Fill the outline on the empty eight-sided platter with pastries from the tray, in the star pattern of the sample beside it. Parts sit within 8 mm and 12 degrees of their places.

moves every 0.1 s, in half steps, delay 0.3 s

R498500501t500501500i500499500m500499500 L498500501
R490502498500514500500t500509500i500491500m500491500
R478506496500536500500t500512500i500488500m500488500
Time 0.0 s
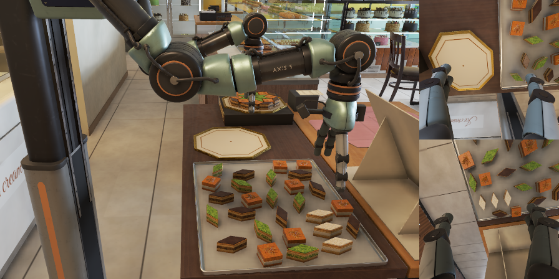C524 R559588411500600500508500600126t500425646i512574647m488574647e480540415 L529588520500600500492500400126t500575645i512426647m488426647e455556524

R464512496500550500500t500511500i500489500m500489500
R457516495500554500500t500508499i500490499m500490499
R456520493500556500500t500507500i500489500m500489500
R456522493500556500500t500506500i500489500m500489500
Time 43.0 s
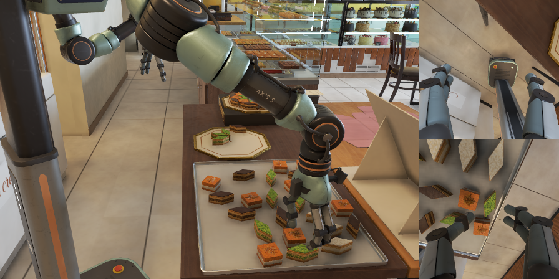C524 R545620398500600501543501410052t500465646i512534646m488534646e479518405 L440588608500600500562500422126t500575645i512426647m488426647e382556561

R500522500t500506500i500495500m500495500
R498516501t500505500i500495500m500495500
R498514501
R497516499t500504499i500498500
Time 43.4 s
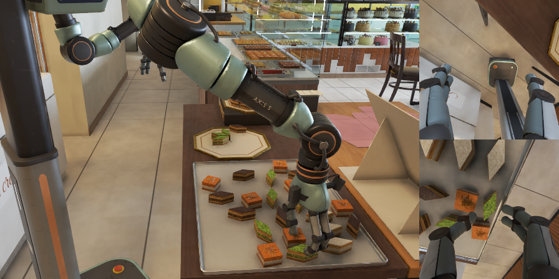C524 R545624397500600500543500410043t500470646i512530646m488529647e479521407 L440588608500600500562500422126t500575645i512426647m488426647e382556561

R498518501t500501500i500499500
R499520498i500499500
R498518501
R498510501
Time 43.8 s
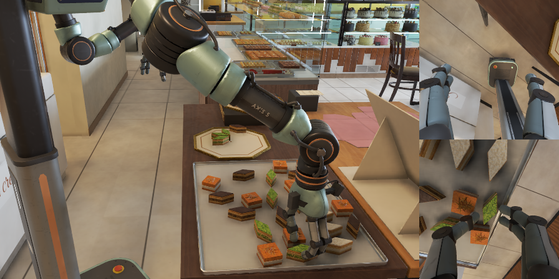C524 R544627397500600500543500410033t500475645i512525646m488525646e480525411 L440588608500600500562500422126t500575645i512426647m488426647e382556561

hold
hold
hold
hold
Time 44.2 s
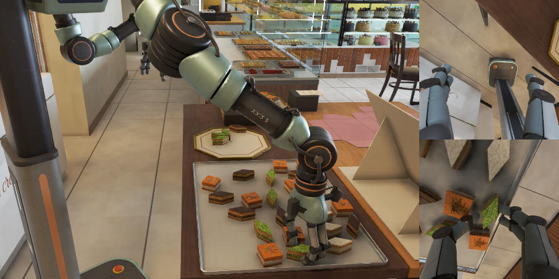C524 R545630397500600500543500410033t500475646i512525646m488525646e481527414 L440588608500600500562500422126t500575645i512426647m488426647e382556561

Rt500505500i500497500m500496500
Rt500506500i500496500m500495500
Rt500505500i500496500
Rt500501499i500500501m500499500
Rt500504498i500498499m500498499
Rt500508497i500495498m500496498
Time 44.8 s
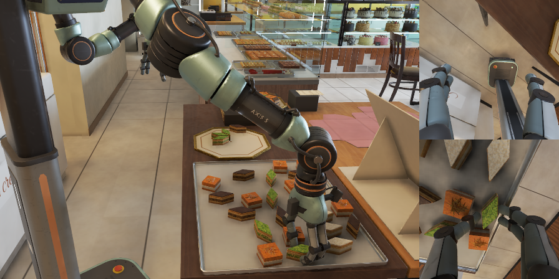C524 R544631397500600500543500410027t500478646i512523646m488522647e481527415 L440588608500600500562500422126t500575645i512426647m488426647e382556561

R499490498t500509497i500492497m500494498
R500476500
R499458503i500491497
R496448511500498500500m500497500
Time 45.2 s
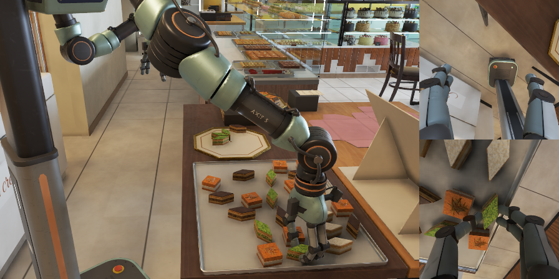C524 R544630397500600500543500410023t500481645i512522646m488519646e481527415 L440588608500600500562500422126t500575645i512426647m488426647e382556561

R487458542501488502500i500491498
R479478578501480502500
R471490604500476500500
R470492620500474500500
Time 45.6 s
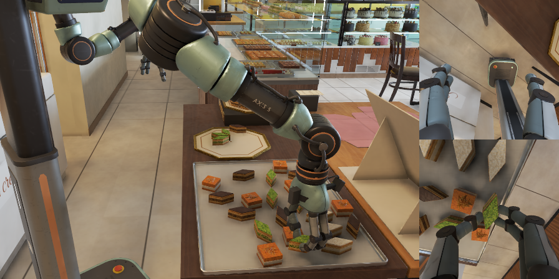C524 R545623398501600500543499410019t500482644i512522646m488516645e478521407 L440588608500600500562500422126t500575645i512426647m488426647e382556561

R470492624500474500500t500505499i500492498m500499499
R470494624501474502500i500494498
R469496621501474502500t500504500i500494499m500501500
R470496623502474499500i500495499
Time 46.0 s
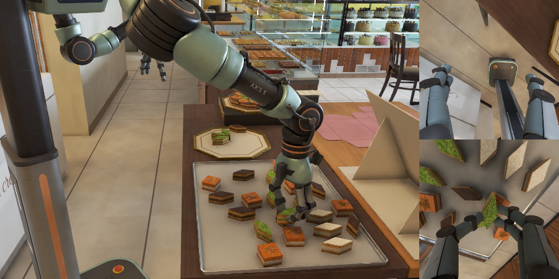C524 R540620419500600499558499418018t500483644i512521646m488515645e475518402 L440588608500600500562500422126t500575645i512426647m488426647e382556561

R470496624502474499500t500503499i500496499
R470498627500474500500t500502499i500496499m500501501
R470498623500474500500t500501500i500497499m500502501
R470498623501474502500t500501500m500502501
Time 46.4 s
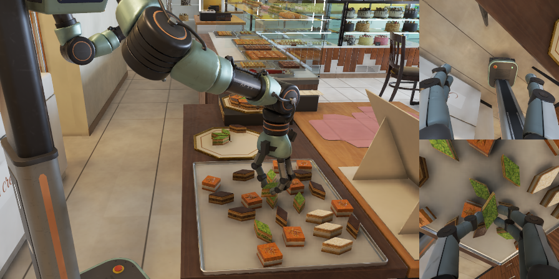C524 R534619445500600500572500431019t500482645i512521647m488516645e471528408 L440588608500600500562500422126t500575645i512426647m488426647e382556561

R470500623500474500500t500500499i500498500m500502501
R468500623500474500500t500500499m500502500
R469500621500474500500m500502500
R469502625500472500500t500502500i500497499m500501500
